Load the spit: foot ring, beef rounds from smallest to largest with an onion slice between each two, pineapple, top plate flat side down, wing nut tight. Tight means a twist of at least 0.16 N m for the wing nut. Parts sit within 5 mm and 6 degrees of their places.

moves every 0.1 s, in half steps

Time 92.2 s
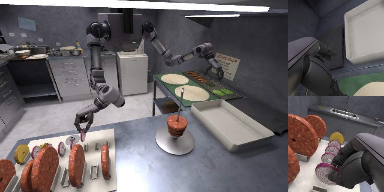C530 R429617372487589456403480487003t515537624i521556625m505554626r489540560l473538555e422599466 L632597493500600500437500578096t515512623i526395624m505394625r484394622l460398603e563584560

R548428493501498476500
R567438477502498467500t501514495r500501498l500501498
R577446467504496464500
R580446465504496461500
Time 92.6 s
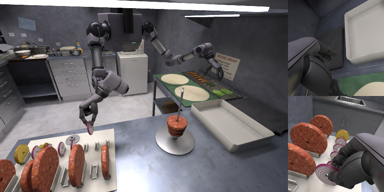C530 R442604368507590457401501485003t516537624i521556625m505554626r488541557l473539552e429595458 L633596493500600500437500578096t515512623i526395624m505394625r484394622l460398603e563584560

R580448469504494461500r500501499l500501499
R579450474504494464500
R581450478506494462500
R580452479507494463500r500501499l500501499
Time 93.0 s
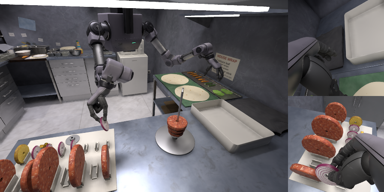C530 R460593363533586461406529482003t516537624i521556625m505554626r488542556l472540552e439588449 L633596493500600500437500578096t515512623i526395624m505394625r484394622l460398603e563584560

R579454484507492463500
R580454489508492462500
R581456495510492463500
R578460498512490464500
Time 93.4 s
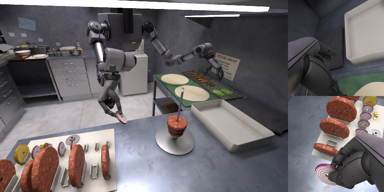C530 R478583360557576468418553480003t516537624i521556625m505554626r488543556l472541551e445580443 L632596493500600500437500578096t515512623i526395624m505394625r484394622l460398603e563584560

R579460504512490464500
R579462511512490464500
R579464518513490465500
R579466524516488465500
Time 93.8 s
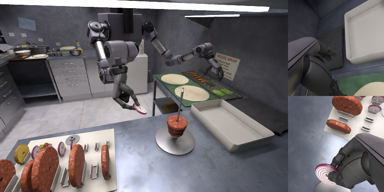C530 R495574363577561479436574480003t516537624i521556625m505554626r488543556l472541551e450575440 L633596493500600500437500578096t515512623i526395624m505394625r484394622l460398603e563584560

R579468528516488465500
R579470531515488466500
R580472536517488467500
R579474541519488467500
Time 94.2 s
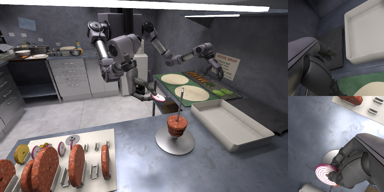C530 R513567370590542492457589485003t516537624i521556625m505554626r488543556l472541551e454572439 L633596493500600500437500578096t515512623i526395624m505394625r484394622l460398603e563584560

R577476547519488467500
R578476550518488469500
R577482547519488471500
R575488540515490476500
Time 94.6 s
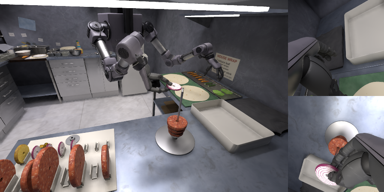C530 R530561380598521504479598496003t516537624i521556625m505554626r488543556l472541551e458572442 L632596493500600500437500578096t515512623i526395624m505394625r484394622l460398603e563584560

R560500527508494486500
R545508516
R524508508
hold
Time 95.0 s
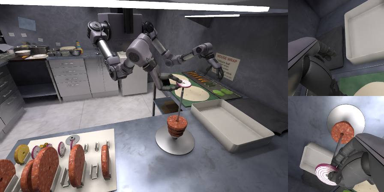C530 R540561385599515508485599499003t516537624i521556625m505554626r488543556l472541551e463571445 L633596493500600500437500578096t515512623i526395624m505394625r484394622l460398603e563584560

hold
hold
R500512500492500497500
R500524500485500497500
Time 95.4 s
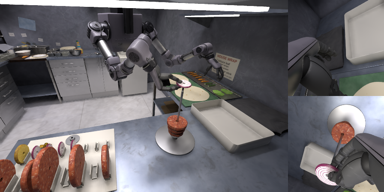C530 R540562384599514507486599497003t516537624i521556625m505554626r488543556l472541551e463572446 L633596493500600500437500578096t515512623i526395624m505394625r484394622l460398603e563584560

R499536502485500497500
R499542502490500497500
R500556500
R500570497500498500500
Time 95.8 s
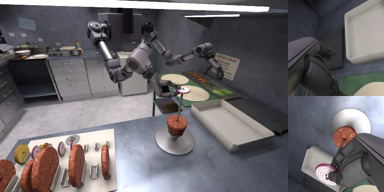C530 R540571384599513507488599489003t516537624i521556625m505554626r488543556l472541551e461577450 L633596493500600500437500578096t515512623i526395624m505394625r484394622l460398603e563584560

R500588497500494500500
R500596497499492502500
R500598497500490503500
R500588497498490506500
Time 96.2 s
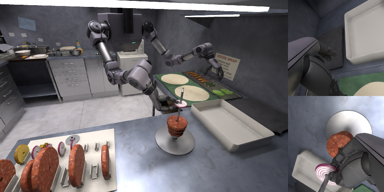C530 R540590384598514512488599489003t516537624i521556625m505554626r488543556l472541551e457581452 L632596493500600500437500578096t515512623i526395624m505394625r484394622l460398603e563584560

R500570497498492513500
R501552498496494522500
R504534498494494528500
R504524498495492531500t500511496i500495499m500495498
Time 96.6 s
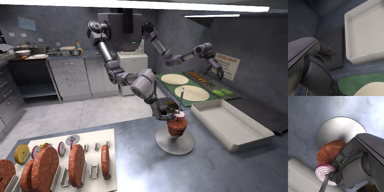C530 R540603384595527517475596485003t516537624i521556625m505554626r488543556l472541551e461579452 L632596493500600500437500578096t515512623i526395624m505394625r484394622l460398603e563584560

R502514497495494524500t500504499i500498500m500498500
R501508498498498513500t500499500i500500499m500501500
Ri500501499
hold
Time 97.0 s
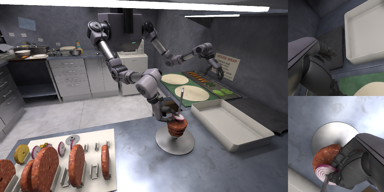C530 R540606384590538519465592482006t515535625i521557625m505556626r488543556l472541551e465575451 L632596493500600500437500578096t515512623i526395624m505394625r484394622l460398603e563584560

Rt500500499i500501500m500501499
Rt500497499i500503500m500503499
R500500500t500496500i500504501m500504500
Ri500503500
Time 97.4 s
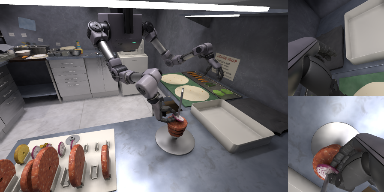C530 R540606384590538519465592482011t515533624i522560625m505559625r488543556l472541551e465575451 L632596493500600500437500578096t515512623i526395624m505394625r484394622l460398603e563584560

Rt500499500i500501500
Ri500499500
R500500500
R491500498t500499501
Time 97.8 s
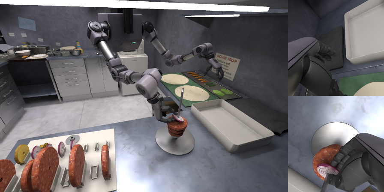C530 R540606384590538519465592482013t516533624i522561625m505560626r488543556l472541551e465575451 L633596493500600500437500578096t515512623i526395624m505394625r484394622l460398603e563584560

R482504497
R470510493
R458510489
R441496486499500502500
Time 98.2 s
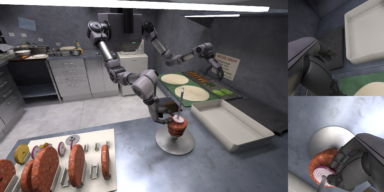C530 R534607382590538519465592482013t515532625i522560625m505559625r488543556l472541551e461578450 L633596493500600500437500578096t515512623i526395624m505394625r484394622l460398603e563584560

R421480482496500505500i500501500m500503500r500499502l500499502
R407476474493502510500t500498500i500503500m500504500r500498506l500499504
R399478468491502516500t500500499i500502500m500502500r500497507l500499504
R396480466490502517500t500497500i500504500m500504500r500498506l500499505
